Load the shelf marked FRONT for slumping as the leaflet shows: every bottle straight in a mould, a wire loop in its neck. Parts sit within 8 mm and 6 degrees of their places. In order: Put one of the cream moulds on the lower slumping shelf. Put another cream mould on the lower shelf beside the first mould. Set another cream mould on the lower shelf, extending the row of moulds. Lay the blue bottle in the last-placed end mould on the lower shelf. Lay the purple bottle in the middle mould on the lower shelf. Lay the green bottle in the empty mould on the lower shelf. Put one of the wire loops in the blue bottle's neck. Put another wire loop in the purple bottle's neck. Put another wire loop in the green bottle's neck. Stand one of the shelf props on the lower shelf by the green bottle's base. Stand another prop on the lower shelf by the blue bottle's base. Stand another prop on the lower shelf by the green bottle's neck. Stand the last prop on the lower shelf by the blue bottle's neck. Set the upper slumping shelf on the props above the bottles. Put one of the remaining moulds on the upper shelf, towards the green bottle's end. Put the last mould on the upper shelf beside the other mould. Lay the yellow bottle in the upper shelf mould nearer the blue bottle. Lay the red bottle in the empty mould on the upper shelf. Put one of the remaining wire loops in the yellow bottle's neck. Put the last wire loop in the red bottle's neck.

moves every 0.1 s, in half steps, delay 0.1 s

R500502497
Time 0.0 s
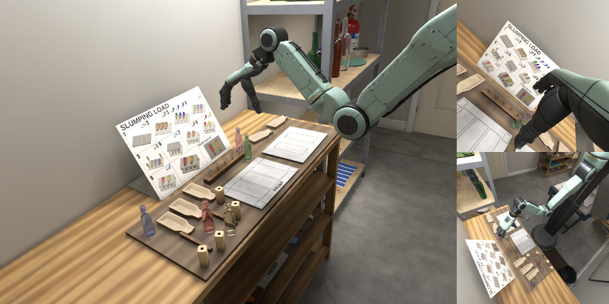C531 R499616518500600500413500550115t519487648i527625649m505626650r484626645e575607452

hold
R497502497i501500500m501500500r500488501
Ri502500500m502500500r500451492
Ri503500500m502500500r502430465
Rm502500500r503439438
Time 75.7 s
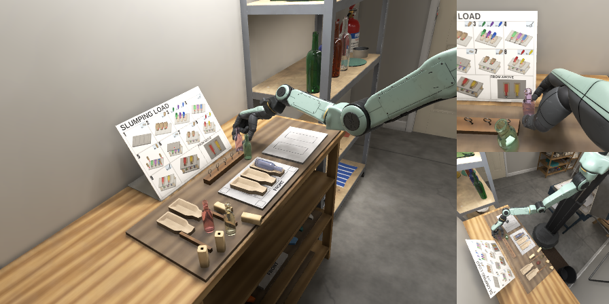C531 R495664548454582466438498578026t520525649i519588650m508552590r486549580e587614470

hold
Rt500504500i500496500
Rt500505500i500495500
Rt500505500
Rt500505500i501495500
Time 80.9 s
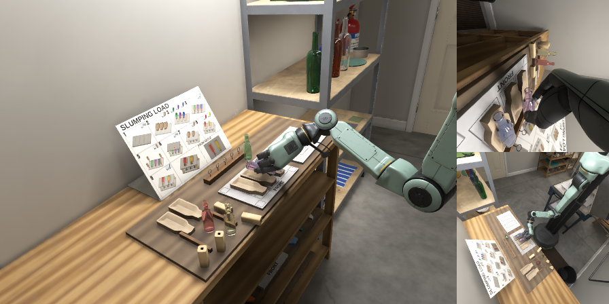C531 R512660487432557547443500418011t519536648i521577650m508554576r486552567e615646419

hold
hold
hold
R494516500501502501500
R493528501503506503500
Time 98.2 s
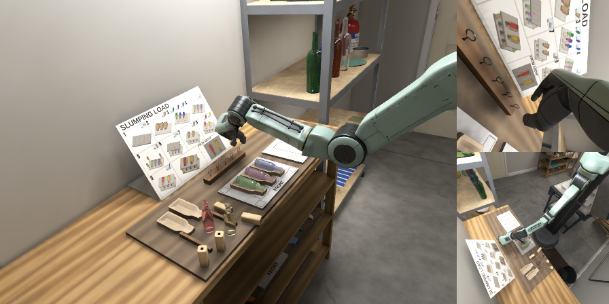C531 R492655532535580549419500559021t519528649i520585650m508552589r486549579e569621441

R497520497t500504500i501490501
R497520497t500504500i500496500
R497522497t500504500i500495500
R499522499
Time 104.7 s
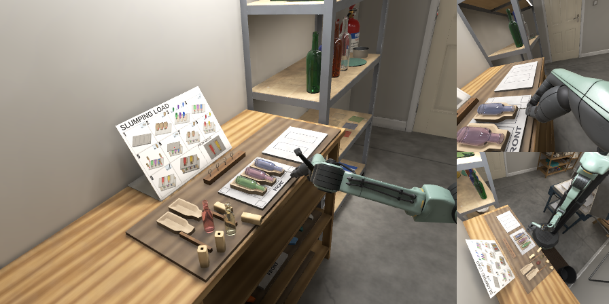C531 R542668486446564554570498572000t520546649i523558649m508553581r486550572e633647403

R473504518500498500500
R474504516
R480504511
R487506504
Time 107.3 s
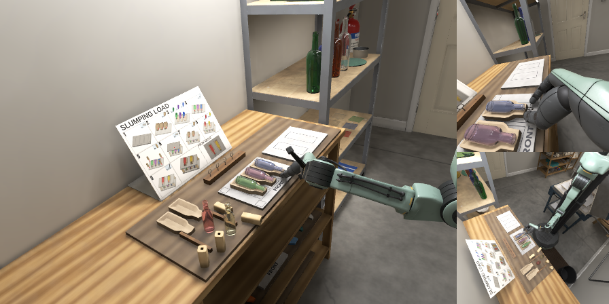C531 R536669491444565552568499574013t519533648i520579651m508552587r486548577e628648405

Rt500503500r500500501
Rt500503500i500499500
hold
Rt500501500
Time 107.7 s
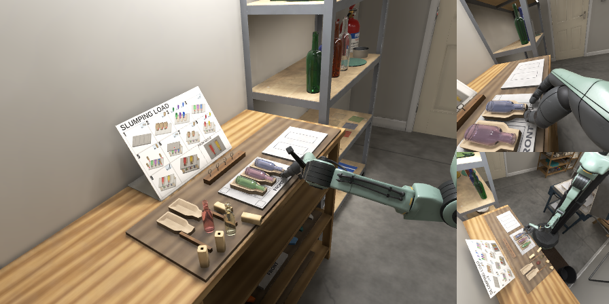C531 R536669490444565552568499574009t519536649i521576650m508552589r486548579e628648405

hold
hold
hold
hold
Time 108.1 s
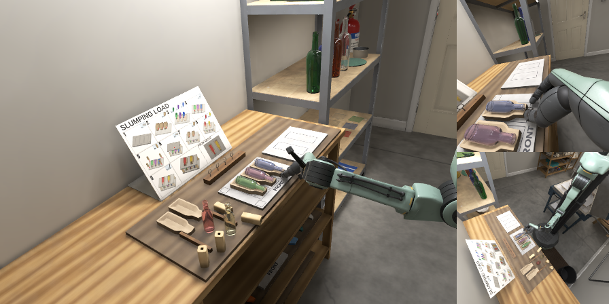C531 R536669490444565552568499574007t520537649i521575650m508552589r486548579e628648405

R504490490
R510476485499498499500
R493458493496488493500
R472448505489476486500
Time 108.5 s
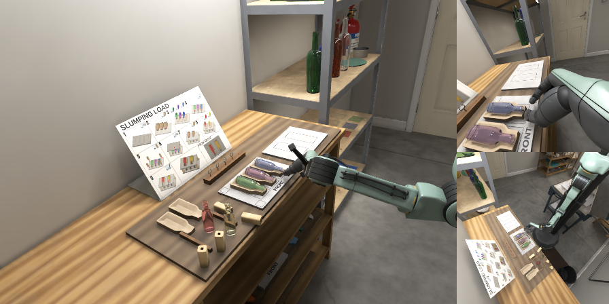C531 R537665489444566550566499575007t520537649i521575650m508552589r486548579e629648404

R454456516485468478500
R443470522482462473500
R437478521484458469500
R435482521485454467500
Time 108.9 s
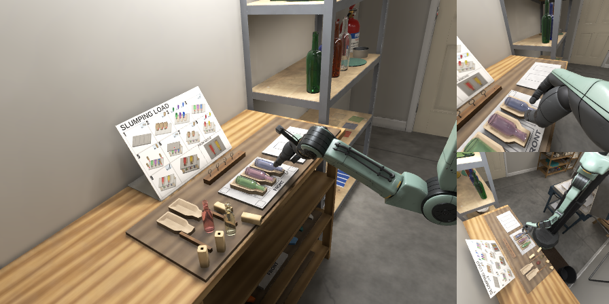C531 R527657492447580527544499590007t520537649i521575650m508552589r486548579e619647409

R433486520488454464500
R433488520492454463500
R430490520495454463500
R429492518498454463500
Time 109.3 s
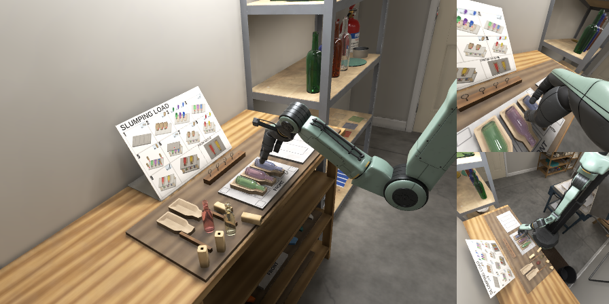C531 R513654495466594505510499600007t520537649i521575650m508552589r486548579e600643419

R430494517501454463500
R432494516504454463500
R430496514508454465500
R430498511511454465500
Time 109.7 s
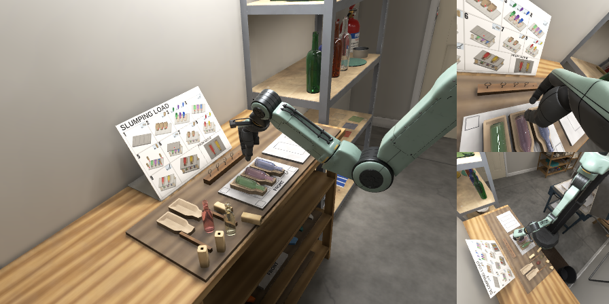C531 R499652499494600499474500597007t520537649i521575650m508552589r486548579e582634429

R430500511515456466500
R430502511519456468500
R433504509520454469500
R435506507522456474500
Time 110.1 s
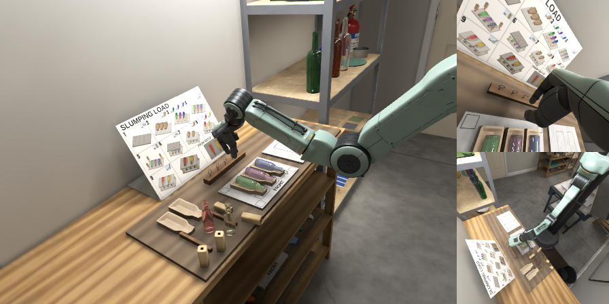C531 R485651502519597513442500582007t520537649i521575650m508552589r486548579e568624434

R445510506522462479500
R455512502519470485500
R469514502514478489500
R480514500510484493500
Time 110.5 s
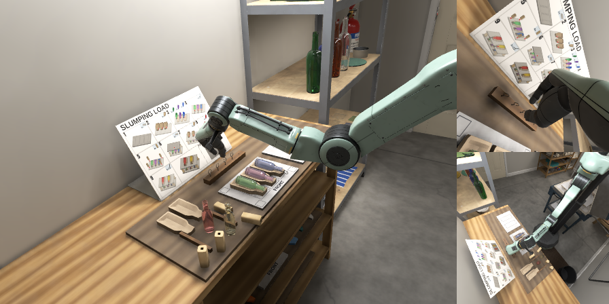C531 R474652505528590533423501564007t520537649i521575650m508552589r486548579e560617433

R487514498506492497500
R493514498503496500500
hold
hold
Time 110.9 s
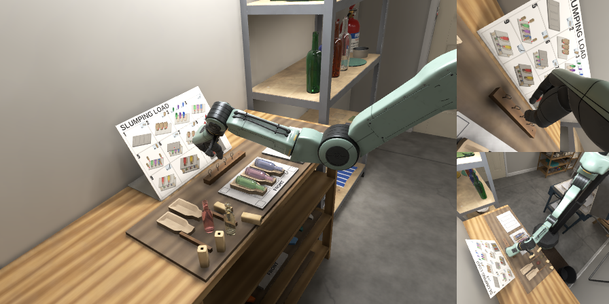C531 R472655505528588538419500559007t520537649i521575650m508552589r486548579e559617433

hold
R497518500t500501500i500499500
R497532500t500502499i500497499
R499540499t501506499i501494499m500500497r500500497
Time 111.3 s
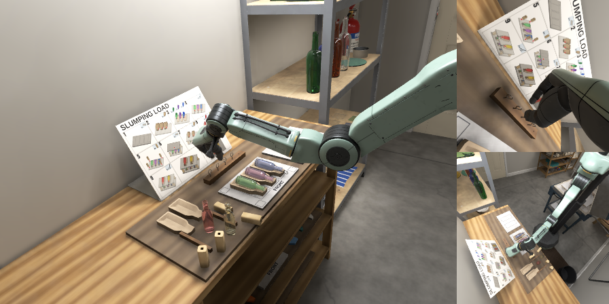C531 R472657505527588538419500559007t520537649i521575650m508552589r486548579e559617433

R499540499t500501500i500499500m499500500r500500501
R499534499t500503499i500497499m500500499r500500499
R499524499t499498501i499503501m500500502r500500502
R499516499
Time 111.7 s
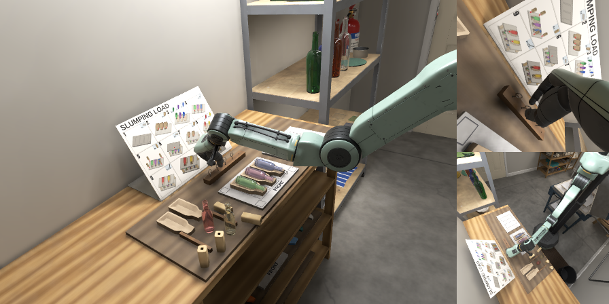C531 R472664505528588538419500559001t520541648i521571649m508552588r486548579e560618433

R499510499
Rt500499500
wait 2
Rt500504500i501495500
Rt500505500i501494500
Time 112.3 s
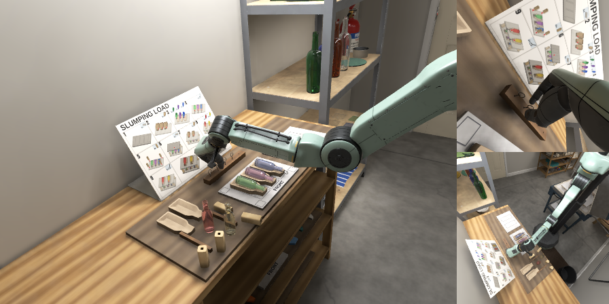C531 R472665505527588538419500559005t519539649i521574651m508552590r486548580e560618432

Ri501493500
Rt500504500i501493500
Rt500504500i501494500
Rt500504500
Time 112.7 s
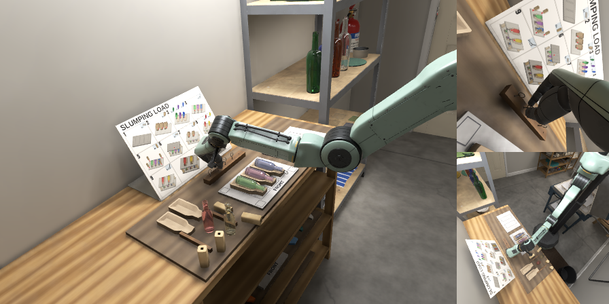C531 R472665505527588538419500559000t519544649i522567651m508552590r486548580e560618432

Rt500504500i500497499
hold
Rt500503499i500495499m500500499r500500499
Rt501506498i501495499m500499496r500500496
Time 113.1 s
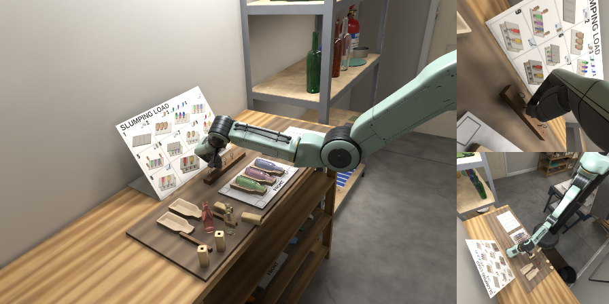C531 R472665505527588538419500559000t519547649i523561650m508552590r486548580e560618432

Rt501508497i501494498
R499494499m500500496r500500496
R499478499t500506498m500500496r500500497
R504460496497506503500m500500496r500500497
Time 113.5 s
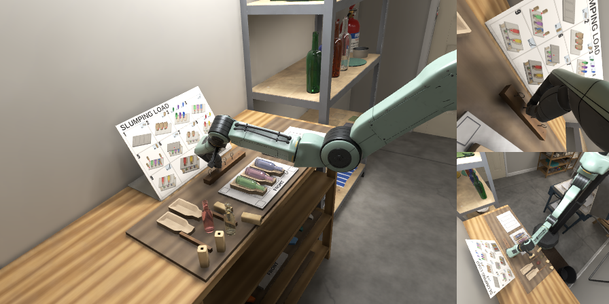C531 R472664505527588538419500559000t520548649i523560650m508552586r486548576e560618432

R517450489490514507500m500500496r500501497
R534456484481526515500
R549472478475538524500
R556486474475544529500t501507498m500501498r500501498
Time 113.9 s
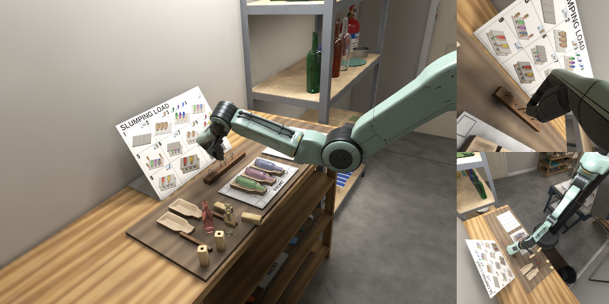C531 R476655503525593528426499567000t519547649i523559649m508552581r486549572e562620433

R560492473475544532500
R561494471477544533500
R561496471481546535500
R561498469485546536500
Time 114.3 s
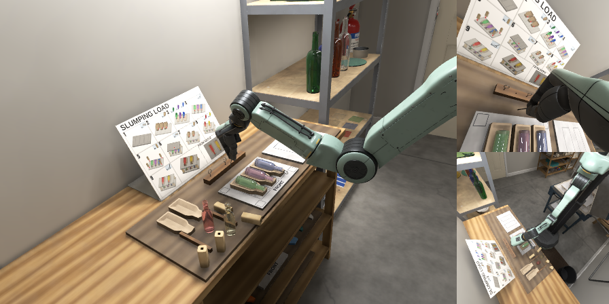C531 R489652497505600505452499588000t519547649i523559649m508553579r486550570e573629431

R561502466488546537500
R561504466492546538500
R561504466496546540500
R562506463499546540500
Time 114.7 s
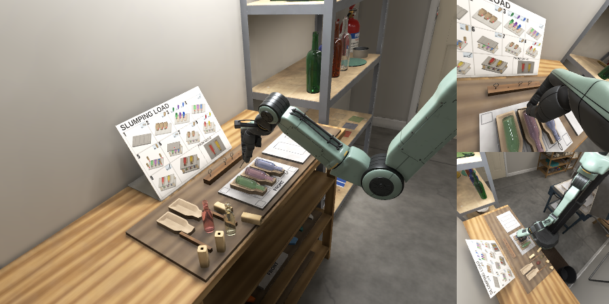C531 R502651490476597498486498599000t519547649i523559649m508553579r486550570e589639424

R562508460502544540500
R557512462506544538500t502507498i500497499
R555516461508542537500
R550520463511540534500
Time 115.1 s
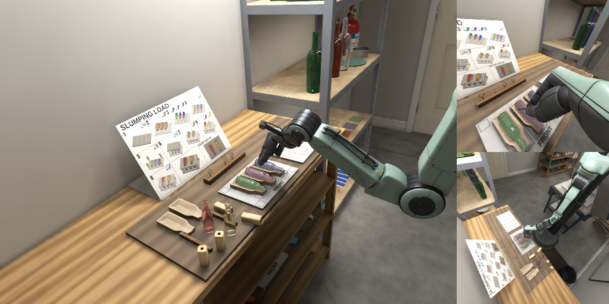C531 R515651483449585513521498598000t519547649i523559649m508553579r486550570e609646412

R546524464512538530500
R543528467514536529500
R540538470516536526500
R537548470517534523500
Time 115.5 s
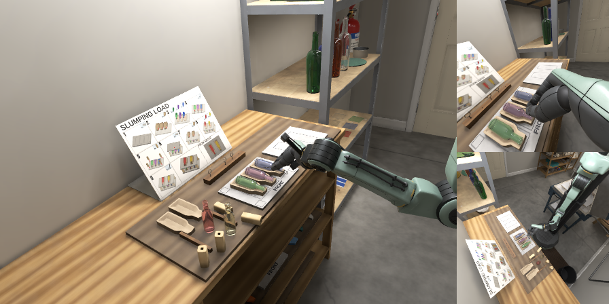C531 R526654477436568537549499587000t519547649i523559650m508553579r486550570e627648405

R530550474514528520500
R519550482510518513500
R509542489506510506500
R503530494
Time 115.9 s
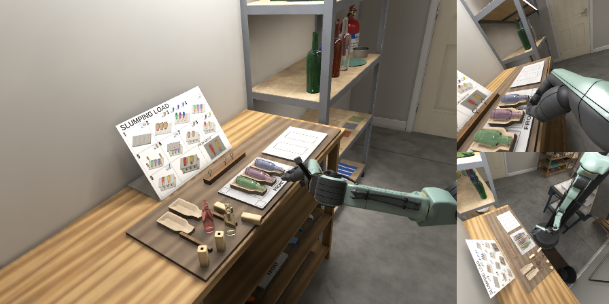C531 R533663473437553557566499575000t519547649i523559650m508553579r486550570e634647404

R500520497500502500500
R499514499
R497510497
hold
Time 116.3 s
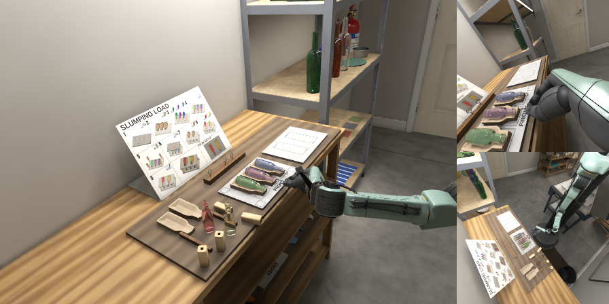C531 R534668472437551559568499573000t519547649i523559650m508553579r486550570e634647405

R499504499
hold
hold
hold
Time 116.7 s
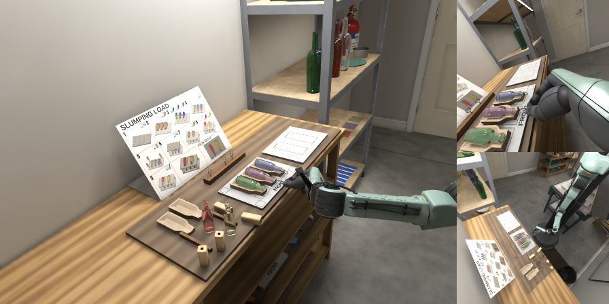C531 R534668472438551559568499573000t519547649i523559650m508553579r486550570e634647405

R489502503497498497500
R480502508494498494500
R474504514
R474506516497500497500
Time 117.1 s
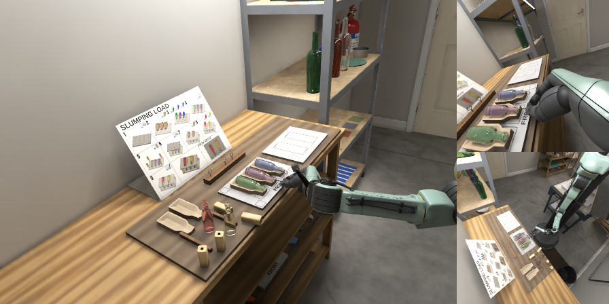C531 R531668474438554557567499574000t519547649i523559650m508553579r486550570e632648405

R477506514
R481504510
R489506505
R494510503
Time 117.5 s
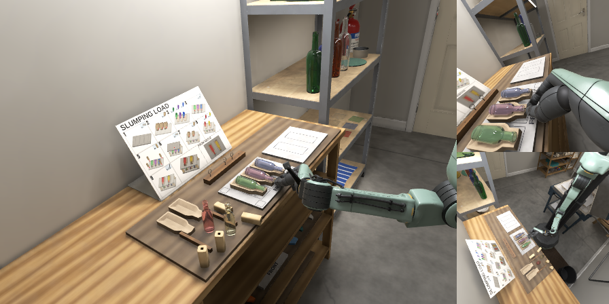C531 R527669477439555556567499574000t519547649i523559650m508553579r486550570e626648405

hold
hold
hold
hold
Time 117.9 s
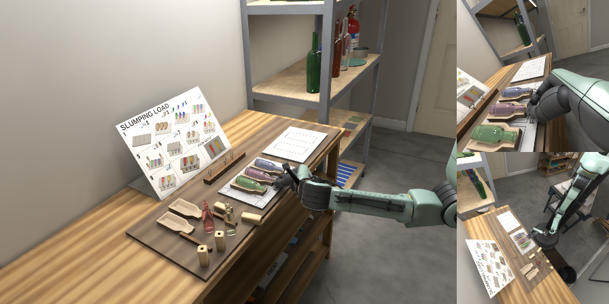C531 R527669477439555556567499574000t519547649i523559650m508553579r486550570e626648405

Rt501504499i500498499
Rt499500500i500501500
Rt500499500
hold
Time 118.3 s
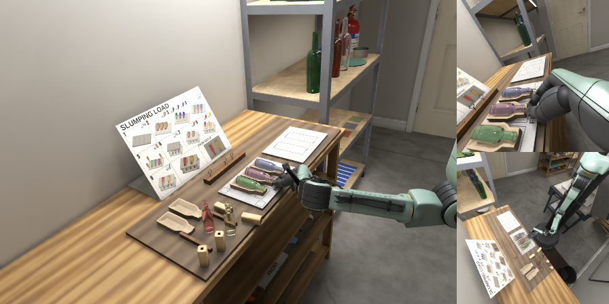C531 R527669477439555556567499574000t519545649i523558649m508553579r486550570e626648405

Rt501500499i500503501
Ri499504501
Rt500496500i498509502m500500501
Rt500491500i497520502m500499505r500499504
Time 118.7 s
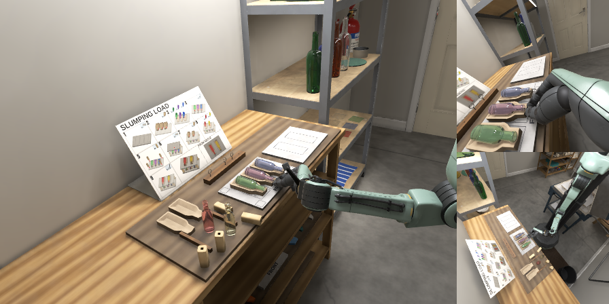C531 R527669477439555556567499574000t519544648i523559649m508553579r486550570e626648405

Rt500487499i497523500m500500507r500499506
Rt500493500i498515500m500500507r500499507
Rt500498500i500502499m500500505r500499505
Rt500502501m500500503r500499504
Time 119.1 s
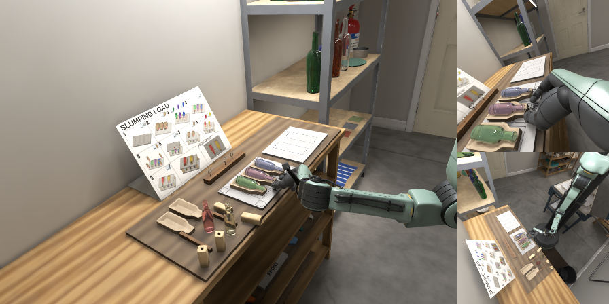C531 R527669477439555556567499574014t519533648i520580651m508552586r486549577e626648405

Rt500503500m500500502
Rt500503500r500500501
Rm500500501
hold
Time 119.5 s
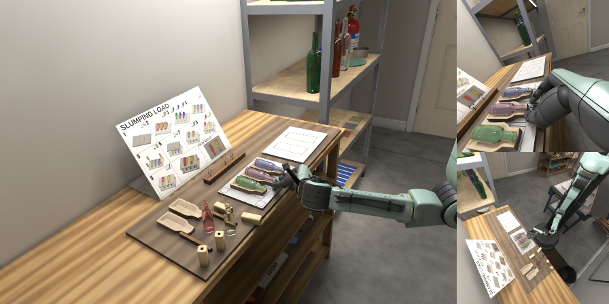C531 R527669477439555556567499574009t519536649i521576650m508552589r487548580e626648405

hold
hold
hold
hold
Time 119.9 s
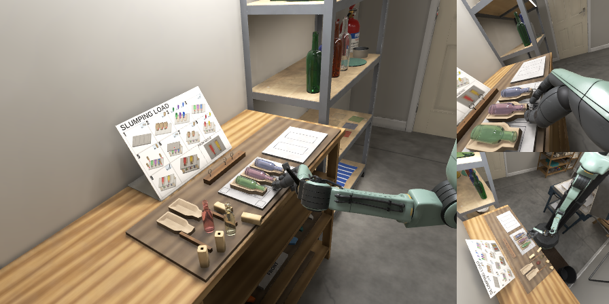C531 R527669477439555556567499574008t519537649i521576650m508552589r487548580e626648405

hold
R506490489
R510474485500498497500
R493458496495488491500
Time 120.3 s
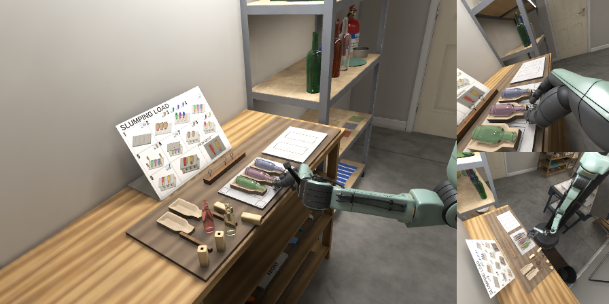C531 R528667476439556556567499574008t519537649i521576650m508552589r487548580e627648405

R473448509488476484500
R457456519483468477500
R450472523484464474500
R446480524485462470500
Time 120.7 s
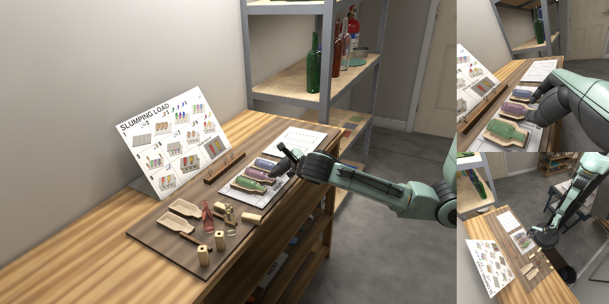C531 R522658478438569538551499586008t519537649i521576650m508552589r487548580e623648406

R444482523485460467500
R440484521488458464500
R436488523491456462500
R434490524494456462500
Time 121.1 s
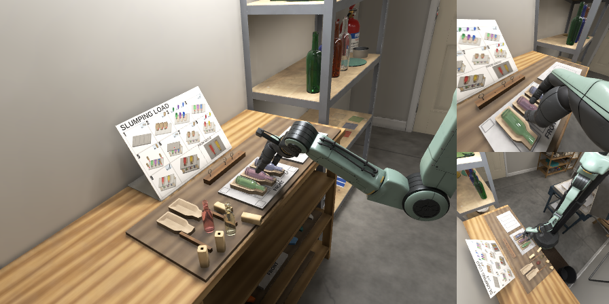C531 R509654482451586512521498598008t519537649i521576650m508552589r487548580e608646412

R434492524497456462500
R435492521499454459500
R433492520502454459500
R432494518506456461500
